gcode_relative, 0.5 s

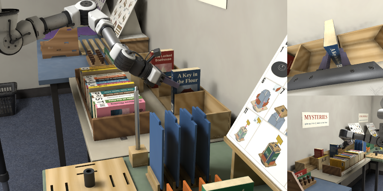R 848 -203 126, 87 -1 -50, -2 -100 0, 29. Base. Camera 355 -1510 630, 25 89 -37, 96 -28 -2

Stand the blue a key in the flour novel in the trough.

G91 G1 X-25.3 Y0.6 Z79.7 A0.4 B13.4 C0.2 S17.9
